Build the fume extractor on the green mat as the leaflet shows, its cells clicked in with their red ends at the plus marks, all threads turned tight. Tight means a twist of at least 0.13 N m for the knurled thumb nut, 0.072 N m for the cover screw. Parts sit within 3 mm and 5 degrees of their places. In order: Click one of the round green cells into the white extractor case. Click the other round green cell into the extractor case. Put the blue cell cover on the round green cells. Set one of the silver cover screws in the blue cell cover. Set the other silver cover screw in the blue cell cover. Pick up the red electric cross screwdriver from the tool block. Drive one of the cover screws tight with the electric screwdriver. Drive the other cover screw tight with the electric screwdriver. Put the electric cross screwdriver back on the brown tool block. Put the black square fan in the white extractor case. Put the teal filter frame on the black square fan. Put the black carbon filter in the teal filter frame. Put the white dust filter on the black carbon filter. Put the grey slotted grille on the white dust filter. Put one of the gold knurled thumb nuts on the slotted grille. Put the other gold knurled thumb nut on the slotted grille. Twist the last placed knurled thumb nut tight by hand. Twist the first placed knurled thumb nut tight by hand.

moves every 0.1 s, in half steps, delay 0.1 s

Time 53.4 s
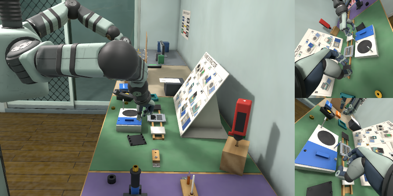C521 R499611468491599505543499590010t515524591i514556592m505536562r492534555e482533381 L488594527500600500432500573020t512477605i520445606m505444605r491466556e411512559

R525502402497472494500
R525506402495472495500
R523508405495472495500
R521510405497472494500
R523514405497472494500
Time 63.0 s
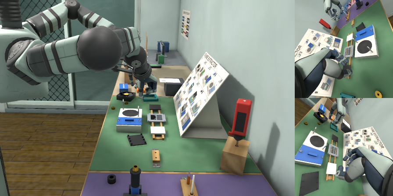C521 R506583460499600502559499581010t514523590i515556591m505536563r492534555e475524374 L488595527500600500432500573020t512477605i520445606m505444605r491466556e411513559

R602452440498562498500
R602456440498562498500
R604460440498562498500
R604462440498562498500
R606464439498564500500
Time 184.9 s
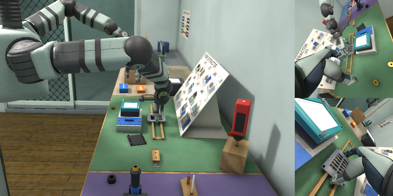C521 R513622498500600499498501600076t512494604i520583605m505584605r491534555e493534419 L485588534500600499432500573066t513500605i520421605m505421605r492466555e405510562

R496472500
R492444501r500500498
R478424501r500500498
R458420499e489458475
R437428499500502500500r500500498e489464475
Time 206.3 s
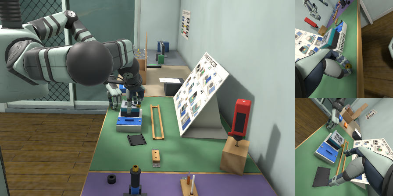C521 R490593458500600500525500597081t513490603i520590604m505590605r492534555e472530369 L462623525500600500433500574014t513477605i520450606m506452606r492466555e403525571

Lt501485496i499504498m499504497r500500497
L498498500t501484495i499506498m499506497
L498474498i499507498
L501444494500498500500t501487496m500507497r500500498
L512422480500490500500i498508497r500500498
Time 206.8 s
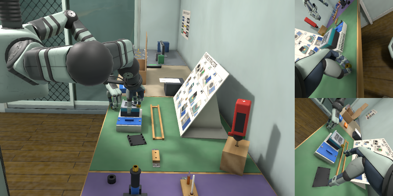C521 R490593459500600500525500597081t513490603i520590604m505590605r492534555e472530369 L463619525500600500433500574010t513473604i521449605m505452605r492466552e401522570

L524416463500482500500r500500498
L538426447500472500500e520460467
L549442438500466500500m500506497r500500498e537470457
L545466440500468500500e545482454
L537486451500474500500
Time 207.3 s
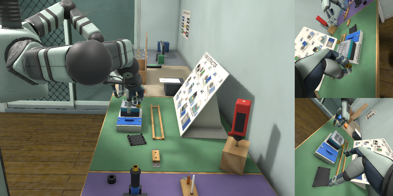C521 R490593458500600500525500597081t513490603i520590604m505590605r492534555e472530369 L472601513500600500418500558010t513474604i520449605m505452605r492466549e407512562

L521498471500484498500r500499499
hold
hold
hold
Lr500499499
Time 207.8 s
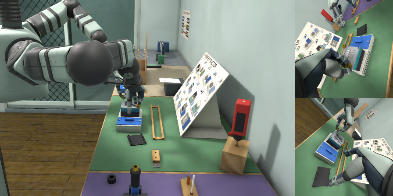C521 R490593459500600500525500597081t513490603i520590604m505590605r492534555e472530369 L476601508500600500413500549010t513474604i520449605m505452605r492465548e410511558

hold
hold
L498502500
L498506500500500502500
L498508502
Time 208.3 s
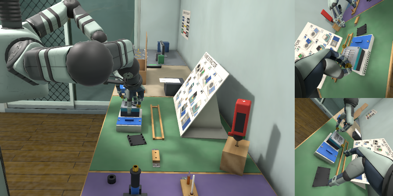C521 R490593458500600500525500597081t513490603i520590604m505590605r492534555e472530369 L476601508500600500413500550010t513474604i520449605m505452605r492464547e411512558

L498508502
L498508500
L498508500
Lm500505498
L496502500t500491498i499506499m500504499r500499499
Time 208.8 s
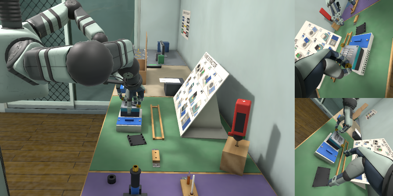C521 R490593458500600500525500597081t513490603i520590604m505590605r492534555e472530369 L476604509499600500413499550011t513474604i520450605m505452605r492464547e412513558

hold
Li499506498m500504498
Lt501488496i498507497
hold
Lm500505498
Lt501486496i499508498
Li499508497
Lt501487496m500506497
hold
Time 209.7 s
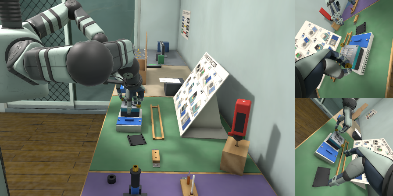C521 R490593458500600500525500597081t513490603i520590604m505590605r492534555e472530369 L476604509500600500413500549011t513474604i521450605m506452605r492463546e412513558

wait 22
Lt501492498i499505499m500503499
Lt500499500i500501500m500501500
Lt500501500i500499500m500499500
hold
Lt500501500i500499500m500499500
Lt500501500i500499500m500499500
Lt500504500i500496500m500496500
Lt500506500i499494500m500490500r500502504
L498498500t500504500m500490499r500503505
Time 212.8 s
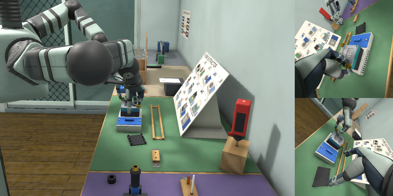C521 R490593458500600500525500597081t513490603i520590604m505590605r492534555e472530369 L476604508499600500413499550019t513478604i521446605m506448605r492463546e412513558

Lt500501500m500495500r500502506
Lr500501505
Lm500501500r500500504
L498492500
L496476500
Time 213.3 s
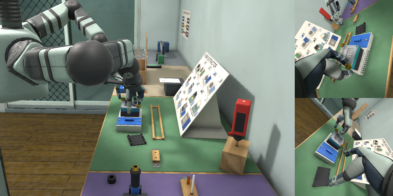C521 R490593458500600500525500597081t513490603i520590604m505590605r492534555e472530369 L476604508499600500413499550026t513480604i520442605m506441605r492466554e412513558

L494470501
L490484503500498498500
L490498503
L494502503500498500500
hold
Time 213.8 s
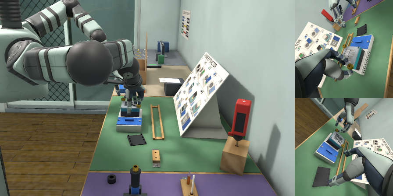C521 R490593458500600500525500597081t513490603i520590604m505590605r492534555e472530369 L475600509500600500413500549026t513480604i520442605m506441605r492466555e410510558

hold
hold
hold
hold
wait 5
L496500498500468500500t500497500i500503500m500502500
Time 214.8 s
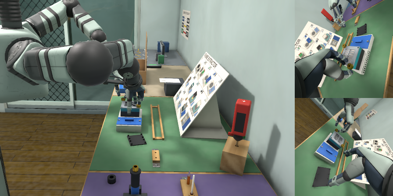C521 R490593458500600500525500597081t513490603i520590604m505590605r492534555e472530369 L475600509500600500412500548026t513480604i520442605m506441605r492466555e410510558

L496500496500436500500t500495500i500505500m500505500
L496498496500422498500t500495500i500505500
L498498496502422498500t500496500i500506500m500505500e540482433
L498500496500424500500t500496500i500506500m500505500
L498500498500424500500t500496500i500506500m500505500
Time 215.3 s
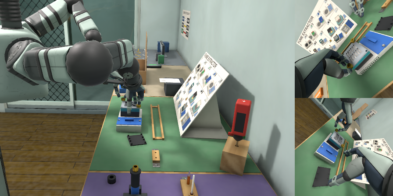C521 R490593458500600500525500597081t513490603i520590604m505590605r492534555e472530369 L475600508500600500401500487013t513474605i520449606m506448605r492466555e418506544

L498498500500422500500t500496500m500505500
L498498498500422500500t500499500m500501500
L498498498500422500500t501489497i499506498m499505498r500500499
L498502498500428498500t500499500i500500499m500501500r500500501
L498512500500454498500t500496498i500502499m500502499r500500501
